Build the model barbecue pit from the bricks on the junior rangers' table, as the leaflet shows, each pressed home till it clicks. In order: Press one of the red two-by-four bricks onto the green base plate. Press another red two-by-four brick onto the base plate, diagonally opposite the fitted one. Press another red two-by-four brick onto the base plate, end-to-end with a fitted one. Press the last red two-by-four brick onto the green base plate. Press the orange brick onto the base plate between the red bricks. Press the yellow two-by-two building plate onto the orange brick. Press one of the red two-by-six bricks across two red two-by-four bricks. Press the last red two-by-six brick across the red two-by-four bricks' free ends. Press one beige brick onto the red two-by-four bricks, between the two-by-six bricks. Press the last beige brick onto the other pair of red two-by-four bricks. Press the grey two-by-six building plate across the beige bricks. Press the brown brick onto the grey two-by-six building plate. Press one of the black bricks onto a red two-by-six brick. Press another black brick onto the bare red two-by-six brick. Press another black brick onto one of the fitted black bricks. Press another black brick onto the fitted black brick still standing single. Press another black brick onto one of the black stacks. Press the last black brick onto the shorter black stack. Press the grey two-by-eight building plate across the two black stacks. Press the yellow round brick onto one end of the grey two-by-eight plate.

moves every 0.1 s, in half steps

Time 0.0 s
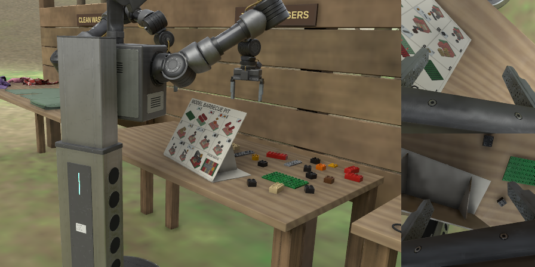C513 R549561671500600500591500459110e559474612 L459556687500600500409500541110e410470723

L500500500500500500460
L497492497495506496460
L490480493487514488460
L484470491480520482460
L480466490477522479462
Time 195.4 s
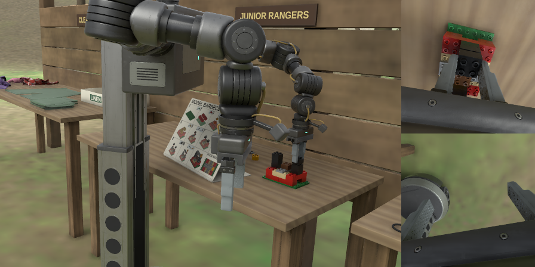C513 R519574432500600500475500403110e461490439 L596611618500600500427500432031e586514671

L500514500
L500520500
L500524500
hold
L499522502
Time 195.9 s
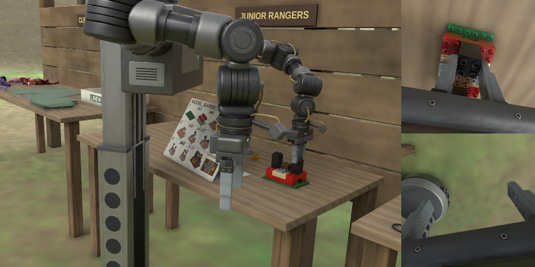C513 R518574432500600500475500403110e461490439 L596612618501600500427501432031e586514670

hold
L499522502499500502500
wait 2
L499512502
L499502502499500502510
L499500502499500502508
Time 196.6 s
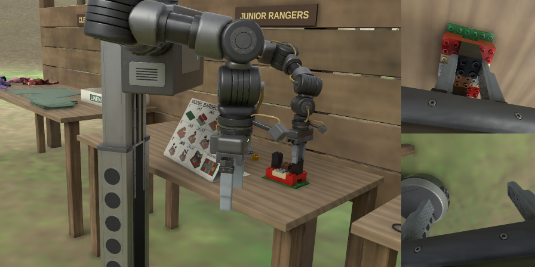C513 R519574432500600500475500403110e461490439 L596612618500600500427500432031e586514671

hold
hold
L498494499
L500474500
L498452506500496500513
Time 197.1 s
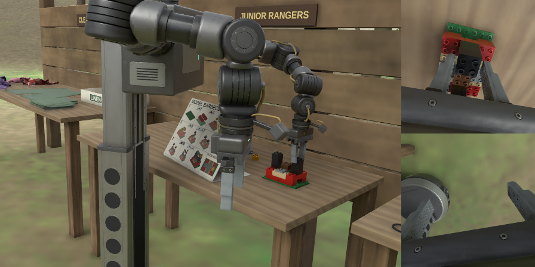C513 R519574432500600500475500403110e461490439 L596610618500600500427500432039e586514671

L488444536500482500500
L471452573500468500500
L459472600500460500500
L455488612500458500500
L455500614500456500500
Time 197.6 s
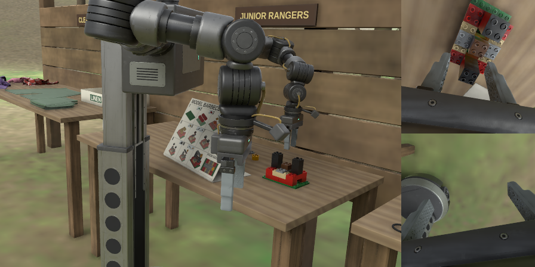C513 R519574432500600500475500403110e461490439 L589601634500600500445500417052e583509689

L455502612500456500500e456494608
L453500611502456501500
L453500611502458501500
L453500613499458502500
L455502614499456502500
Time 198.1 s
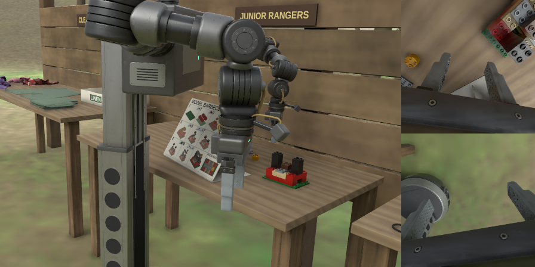C513 R519574432500600500475500403110e461490439 L579601660500600500477500403052e570507715

L455500614500456500500
L453500611500458500500
L453500611500458500500
L455500612500458500500
L455504612502456501500
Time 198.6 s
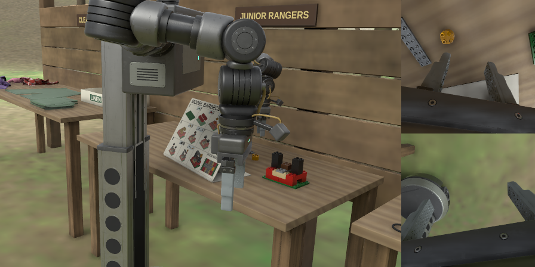C513 R519574432500600500475500403110e461490439 L568601687500600500512500401052e547505737

L456510610500458500500
L456524608500456500500
L458540602500458500500
L464564588502458501500
L472582569500460500500
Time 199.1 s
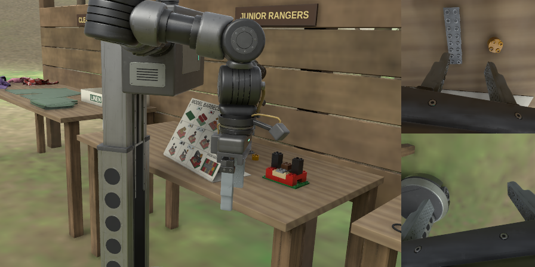C513 R519574432500600500475500403110e461490439 L557608711500600500546500411052e526502749

L484584541500464500500
L492574521500472500500
L498544506500484500500
L499518502
hold
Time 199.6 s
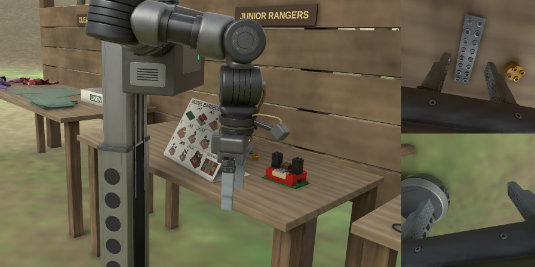C513 R519574432500600500475500403110e461490439 L555622717500600500562500422052e528506748

hold
L500500500
L500506500
L496532499500498500500
L493560496500496500493e537528479
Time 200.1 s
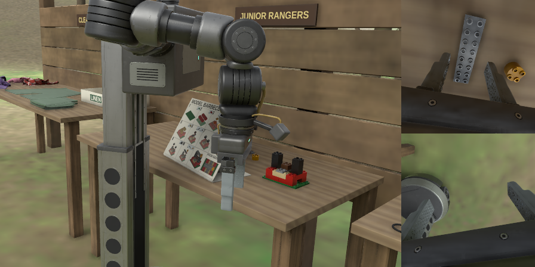C513 R519574432500600500475500403110e461490439 L555624717500600500563500422052e529507747

L493564496e540528478
L498546499501500498490
L498524499
L498508499500500500460
L498500499500500500460
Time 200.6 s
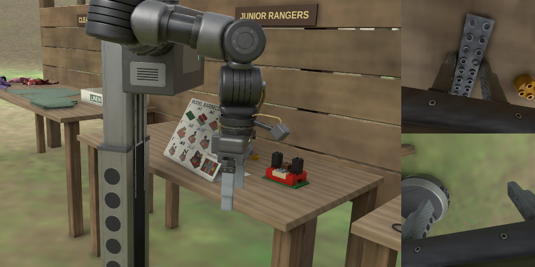C513 R519574432500600500475500403110e461490439 L554634716500600500563500423031e535511744

L500498500500500500469
hold
L501496498
L502476494500506500500
L506454485500514500500
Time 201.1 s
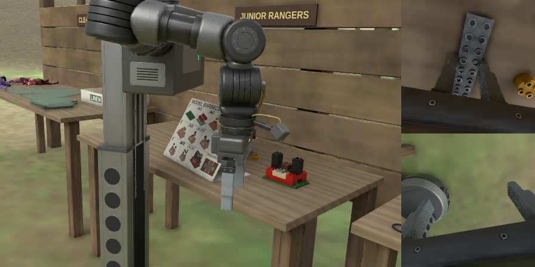C513 R519574432500600500475500403110e461490439 L554633716500600500563500422031e534511744

L517440455500530500500
L528442423500542500500
L538450397500550500500
L543460387501552502500
L543464386501552502500
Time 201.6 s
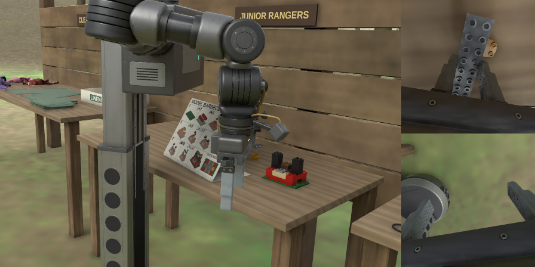C513 R519574432500600500475500403110e461490439 L561620699500600500535500406031e541509741

L543466386500552500500e594504433
L541464387500552500500e594498427
L541464387500552500500
L541464387500552500500
L542466385500552500500
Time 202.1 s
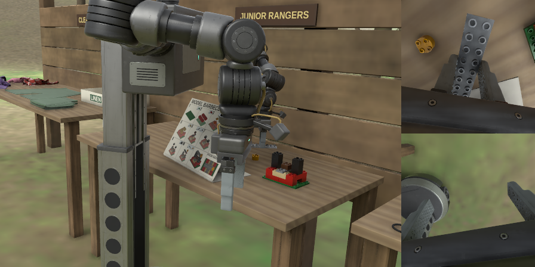C513 R519574432500600500475500403110e461490439 L571612672500600500493500400031e563510723

L541466387500552500500
L541466387500552500500
L541464387500552500500
L540464389500552500500e556478391
L543464387500552500500e550472392
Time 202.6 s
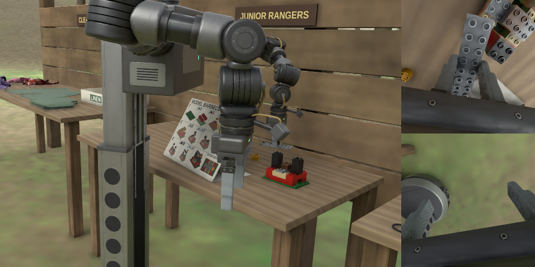C513 R519574432500600500475500403110e461490439 L581604646500600500452500412031e579507699

L540470391500550500500e542476391
L532488411500542500500e528486417
L523506436498532499500
L513516468498518499500
L505516491
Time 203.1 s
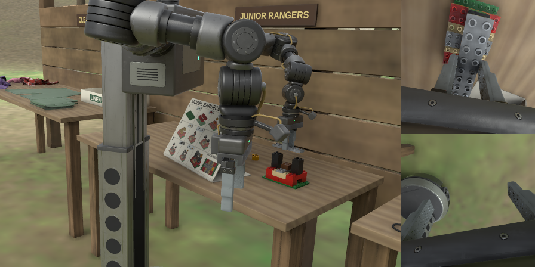C513 R519574432500600500475500403110e461490439 L588602627500600500427500431031e586505681

L502510501
L499506502
hold
hold
hold
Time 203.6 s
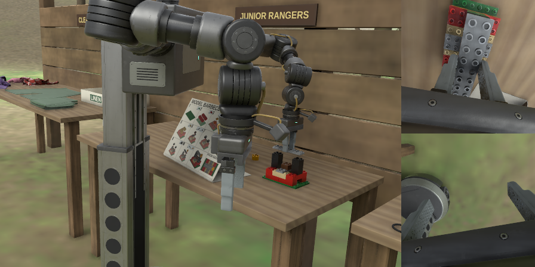C513 R519574432500600500475500403110e461490439 L588603627500600500427500432031e586506681

hold
L499512502
L499522502
L500524500
L500516500
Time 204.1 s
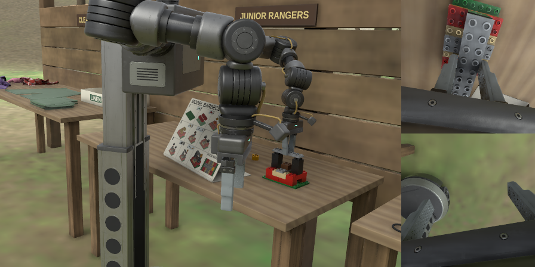C513 R519574432500600500475500403110e461490439 L588607627500600500427500431031e585508680

L500510500
L500510500
L500512500
L500516500
L500522500
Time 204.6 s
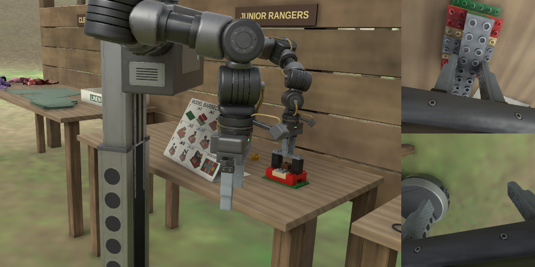C513 R518574432500600500475500403110e461490439 L588608627501600500427500432031e585509680

L500528500
hold
hold
L500512500
L499502502499500502510
L500500500499500502508
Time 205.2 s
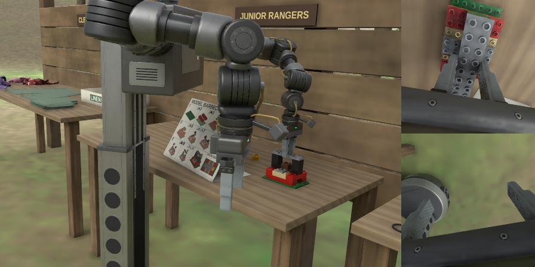C513 R519574432500600500475500403110e461490439 L588609627501600500427500431035e585510680

L500498500
hold
L498492501
L499474504500502500500
L497456512500504500513
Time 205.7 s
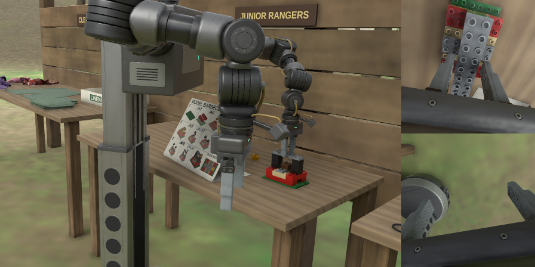C513 R519574432500600500475500403110e461490439 L588607627500600500427500432039e585509680

L489458545500508500500
L476478583500510500500
L468504611500514500500
L466520619500514500500
L466530619502514501500e452508603
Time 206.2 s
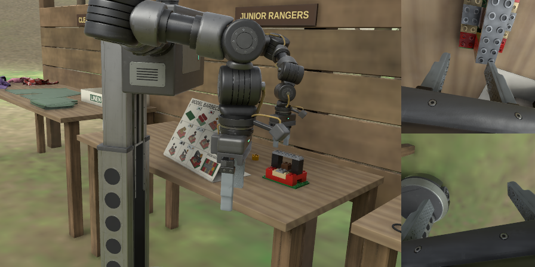C513 R519574432500600500475500403110e461490439 L583603645501600499421500438052e580506699

L466532617502514501500e445504603
L464532617500516500500
L464530617500516500500
L466530617500516500500
L466532617500514500500
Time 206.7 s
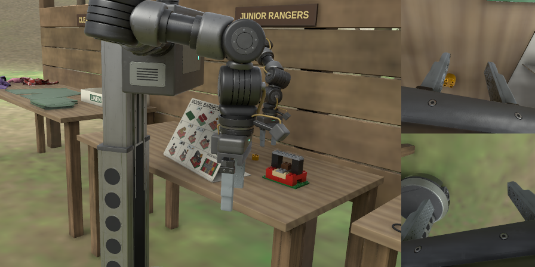C513 R519574432500600500475500403110e461490439 L574610672500600500414500449052e564507722

L468534618500514500500
L468534610500514500500
L475538586500512500500
L483540560502510501500
L492530529
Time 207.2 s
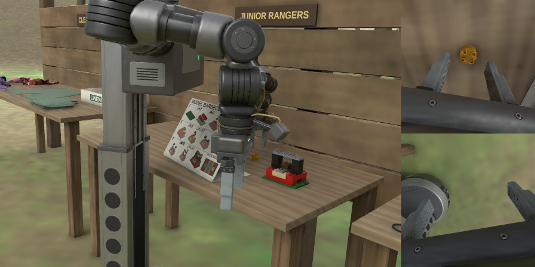C513 R519574432500600500475500403110e461490439 L568619695500600500409500458052e548509737

L497514510500502500500
hold
hold
L500498500
hold
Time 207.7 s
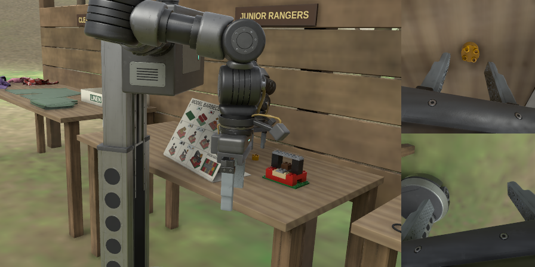C513 R519574432500600500475500403110e461490439 L567621696500600500409500459052e547509737

hold
L502500499
hold
hold
hold
L496524499500498500500
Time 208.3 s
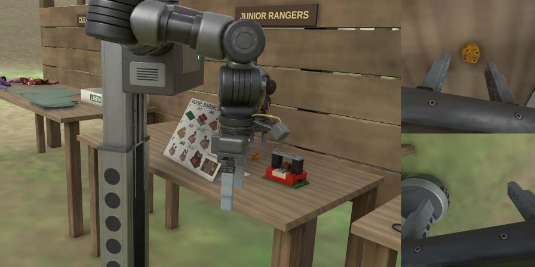C513 R519574432500600500475500403110e461490439 L568621696500600500409500458052e547509737

L493548496500496500493e520522481
L492556498
L498544499
L500530500
L498520499
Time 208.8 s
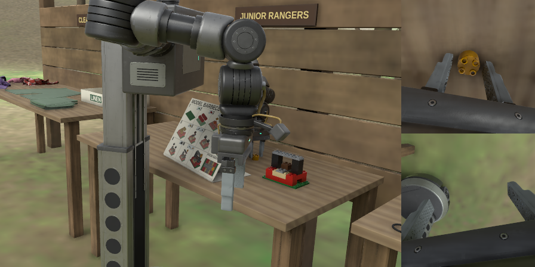C513 R519574432500600500475500403110e461490439 L567631696500600500410500457045e551514733

L500510500
hold
L500502500
L500500500500500500460
L500500500500500500460
L500500500500500500460
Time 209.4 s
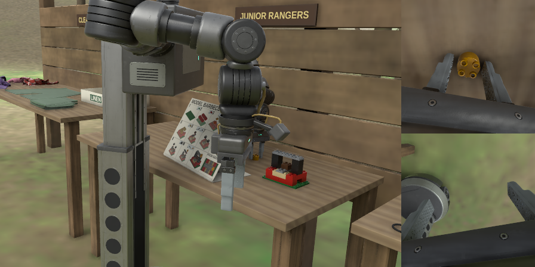C513 R519574432500600500475500403110e461490439 L567632696500600500410500457036e551515733

L500500500500500500464
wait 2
L500496500
L498476499500498500500
L500450500
L501418498500494500500
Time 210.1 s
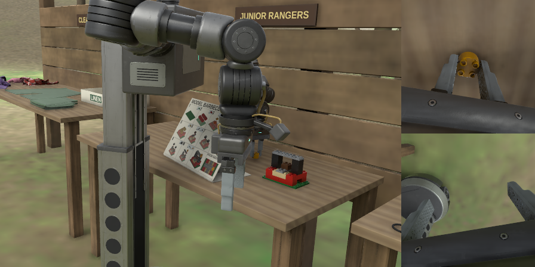C513 R519574432500600500475500403110e461490439 L567628696500600500410500456030e550513734

L501396496500492500500
L504386485500490500500
L510386472500490500500
L521398450501490502500e527462485
L527414429501490502500e557466460
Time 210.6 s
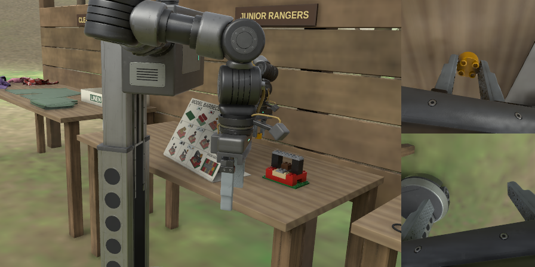C513 R519574432500600500475500403110e461490439 L568603691501600499414500450030e546503739

L535436408501492502500e583472436
L538458397500492500500e589482424
L540478391500490500500
L543490387500490500500
L543498387500490500500
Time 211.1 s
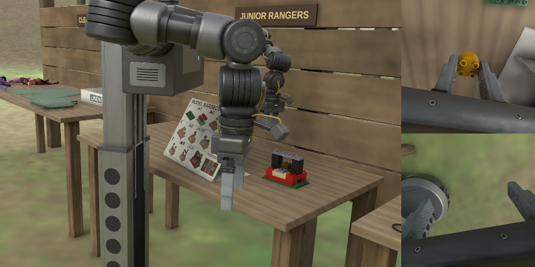C513 R519574432500600500475500403110e461490439 L578594668500600500418500443030e566498721

L543500387500490500500
L542500385498490499500
L542500385498492499500
L542500385498492499500e552498386
Re500496500 L541500387500490500500
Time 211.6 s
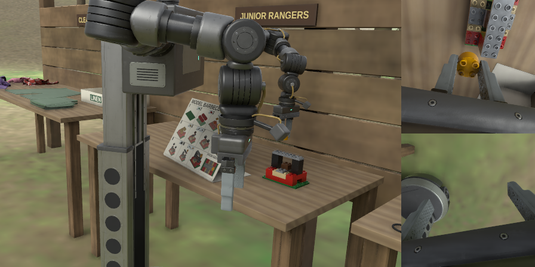C513 R519574432500600500475500403110e461490439 L588594641500600500422500437030e581499696

L543500387500490500500
L539506393500490500500
L530522417501492498500
L520530445499494498500
L511528476
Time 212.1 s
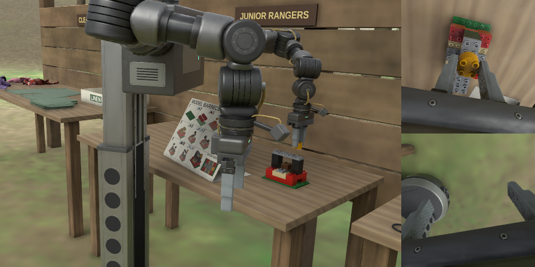C513 R519574432500600500475500403110e461490439 L596597619500600501427500432030e587501673

L504520493
L501510502
L499506502
hold
hold
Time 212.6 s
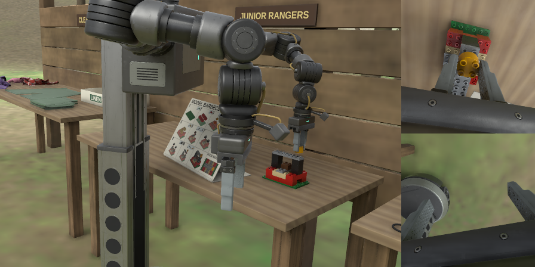C513 R519574432500600500475500403110e461490439 L597600618500600500427500431030e587504672

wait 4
L498500499
hold
hold
L499500502
hold
hold
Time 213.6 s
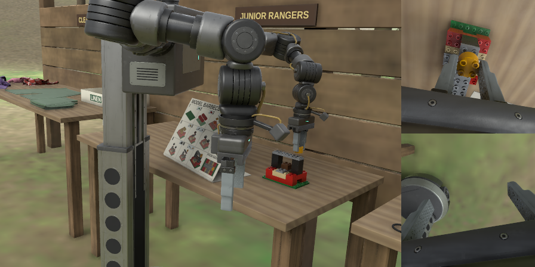C513 R519574432500600500475500403110e461490439 L596600618500600500427500431030e587504672

L500510500
L500520500
L500522500
L500516500
L500510500
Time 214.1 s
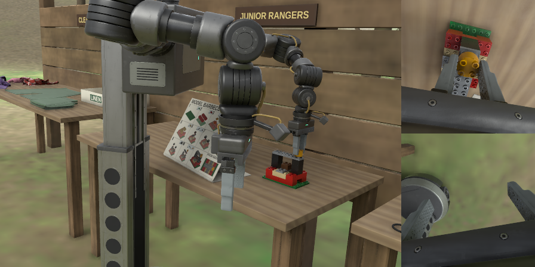C513 R519574432500600500475500403110e461490439 L596604618500600500427500431030e587506671

L500510500
L500512500
L499516502
L499522502
L499526502
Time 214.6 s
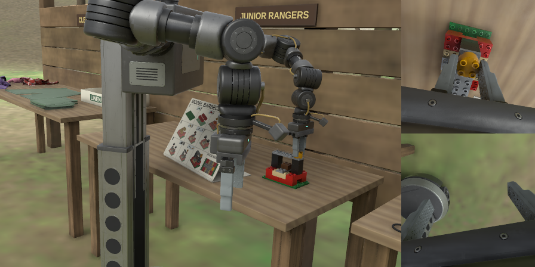C513 R518574432500600500475500403110e461489439 L596605618501600500427500431031e587507671

hold
L499522502
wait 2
L499510502
L499502502501500502510
L499500502501500502509
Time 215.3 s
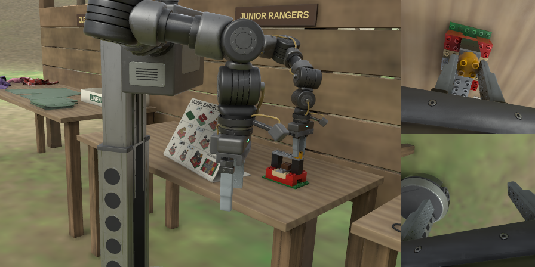C513 R519574432500600500475500403110e461490439 L596605618500600500427500431036e587508671

L500498500
hold
L498492499
L500472500
L502450507500500500540
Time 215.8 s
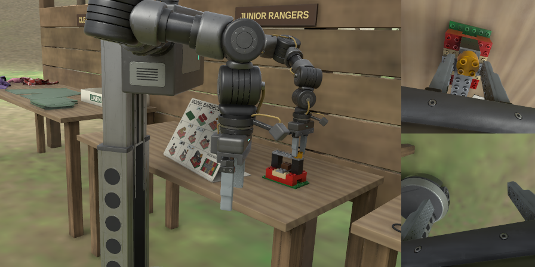C513 R519574432500600500475500403110e461490439 L596604618500600500427500432039e587506671

L512434539
L518436574
L526444603
L529454610
L527464600
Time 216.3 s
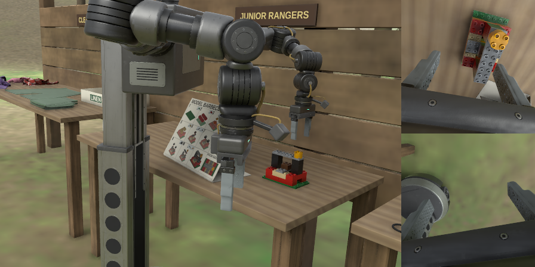C513 R519574432500600500475500403110e461490439 L601590635500600500427500431079e584497687

L520474576
L511486543
hold
hold
L500500500
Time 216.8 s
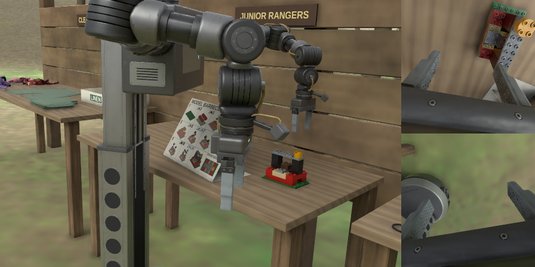C513 R519574432500600500475500403110e461490439 L603586645500600500427500431079e581494696

hold
hold
hold
hold
hold
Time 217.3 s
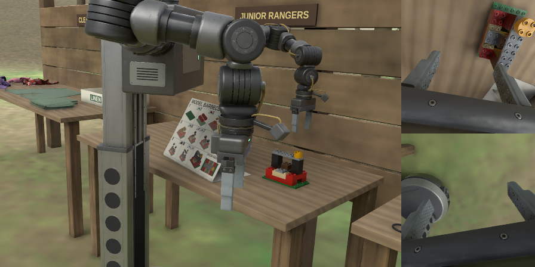C513 R519574432500600500475500403110e461490439 L603586645500600500427500431079e581494696

hold
hold
hold
hold
hold
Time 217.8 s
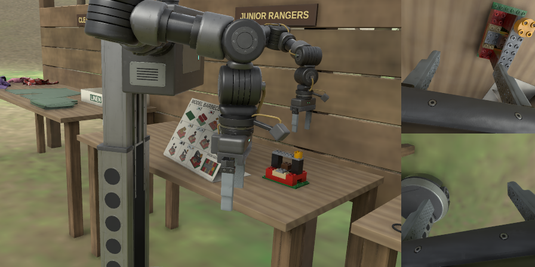C513 R519574432500600500475500403110e461490439 L603586645500600500427500431079e581494696

done
